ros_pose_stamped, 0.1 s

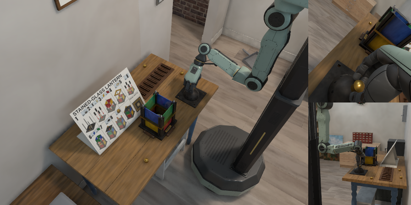R 378 103 70, 0 0 -100, 3 100 0, 25, tips 20 32 148, 31 78 150, 8 75 150, -13 48 79. Base. Camera -16 1113 1285, 34 -51 -79, -82 -57 1
pose: {position: {x: 0.3776, y: 0.1031, z: 0.0704}, orientation: {x: -0.017, y: -1.000, z: 0.000, w: 0.002}}
gripper: {position: 0.0252}
thumb: {thumb_x: 0.0197, thumb_y: 0.0322, thumb_z: 0.1481}
index: {index_x: 0.0311, index_y: 0.0775, index_z: 0.1497}
middle: {middle_x: 0.0084, middle_y: 0.0754, middle_z: 0.1497}
ring: {ring_x: -0.0134, ring_y: 0.0482, ring_z: 0.0793}
base: {forward: 0.0000, left: 0.0000, turn_left: 0.000}

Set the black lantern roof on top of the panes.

gripper: {position: 0.0186}
thumb: {thumb_x: 0.0197, thumb_y: 0.0351, thumb_z: 0.1481}
index: {index_x: 0.0311, index_y: 0.0735, index_z: 0.1497}
middle: {middle_x: 0.0084, middle_y: 0.0704, middle_z: 0.1497}
ring: {ring_x: -0.0134, ring_y: 0.0482, ring_z: 0.0794}
